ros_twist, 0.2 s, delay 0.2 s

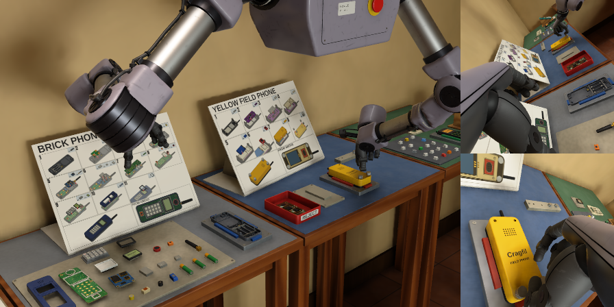R 203 -414 64, 0 0 -100, 66 -75 0, 10, tips 15 29 108, 22 64 110, 5 43 74, -11 40 66, -27 38 59. L 320 281 269, 0 -17 -98, -18 97 -17, 96, tips 15 12 123, 26 -105 124, 5 -106 125, -16 -106 122, -40 -102 103. Base. Camera -832 924 767, 73 -58 -36, -63 -78 -3

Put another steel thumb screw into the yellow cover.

right_twist: {linear: {x: 0.153, y: -0.167, z: 0.003}, angular: {x: 0.01, y: -0.01, z: -0.03}}
right_gripper: {position: 0.010}
right_thumb: {thumb_x: 0.000, thumb_y: 0.000, thumb_z: 0.000}
right_index: {index_x: 0.000, index_y: 0.000, index_z: 0.000}
right_middle: {middle_x: 0.000, middle_y: 0.000, middle_z: 0.000}
right_ring: {ring_x: 0.000, ring_y: 0.000, ring_z: 0.000}
right_little: {little_x: 0.000, little_y: 0.000, little_z: 0.000}
left_twist: {linear: {x: 0.000, y: 0.000, z: 0.000}, angular: {x: 0.00, y: 0.00, z: 0.00}}
left_gripper: {position: 0.096}
left_thumb: {thumb_x: 0.000, thumb_y: 0.000, thumb_z: 0.000}
left_index: {index_x: 0.000, index_y: 0.000, index_z: 0.000}
left_middle: {middle_x: 0.000, middle_y: 0.000, middle_z: 0.000}
left_ring: {ring_x: 0.000, ring_y: 0.000, ring_z: 0.000}
left_little: {little_x: 0.000, little_y: 0.000, little_z: 0.000}
cmd_vel: {linear: {x: 0.000, y: 0.000}, angular: {z: 0.00}}
